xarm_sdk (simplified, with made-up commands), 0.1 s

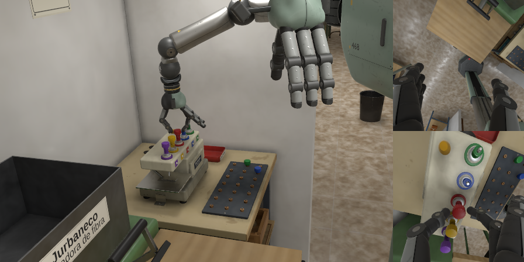R 564 -540 239, -3 0 -100, -99 11 3, 32, tips 0 -26 145, 23 99 132, 0 24 147, -23 101 131. L 442 300 624, 0 0 -100, 0 -100 0, 126, tips 0 76 145, 23 -74 147, 0 -74 147, -23 -74 147. Base. Camera 678 895 803, -12 -92 -37, -99 16 -7
right.set_servo_cartesian([563.7, -540.5, 239.3, 178.5, -0.2, -96.3])
right.set_gripper_position(216)
right.move_thumb(0.0, -25.6, 144.7)
right.move_index(23.0, 99.2, 132.2)
right.move_middle(0.0, 24.1, 146.6)
right.move_ring(-23.0, 100.9, 130.8)
left.set_servo_cartesian([442.4, 300.4, 623.6, -180.0, 0.1, 0.0])
left.set_gripper_position(850)
left.move_thumb(0.0, 75.7, 144.9)
left.move_index(23.0, -74.1, 146.5)
left.move_middle(0.0, -74.1, 146.5)
left.move_ring(-23.0, -74.1, 146.5)
base.move(0.0, 0.0, 0.0)

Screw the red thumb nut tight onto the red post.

right.set_servo_cartesian([564.2, -540.2, 239.2, 178.5, -0.1, -69.9])
right.set_gripper_position(214)
right.move_thumb(0.0, -25.8, 144.7)
right.move_index(23.0, 103.6, 127.8)
right.move_middle(0.0, 23.5, 146.5)
right.move_ring(-23.0, 103.2, 128.9)
left.set_servo_cartesian([442.4, 300.3, 623.7, -180.0, 0.0, 0.0])
